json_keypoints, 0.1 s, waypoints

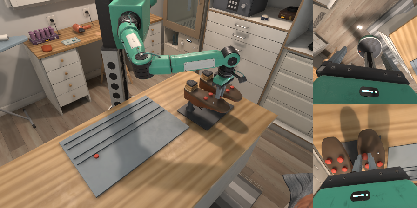R 587 -574 175, 0 0 -100, -63 -77 0, 19. L 417 184 371, 0 0 -100, 0 -100 0, 110. Base. Camera 376 -1391 797, -9 75 -65, 99 12 0
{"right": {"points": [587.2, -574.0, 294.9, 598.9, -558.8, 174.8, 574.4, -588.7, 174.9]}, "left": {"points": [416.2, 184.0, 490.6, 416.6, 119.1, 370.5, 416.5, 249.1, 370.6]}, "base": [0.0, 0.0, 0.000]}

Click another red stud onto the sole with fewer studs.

{"right": {"points": [586.5, -573.6, 282.8, 595.5, -561.9, 162.8, 576.5, -585.0, 162.8]}, "left": {"points": [416.0, 183.5, 490.7, 416.2, 118.7, 370.6, 416.1, 248.7, 370.8]}, "base": [-0.2, 0.6, 0.000]}
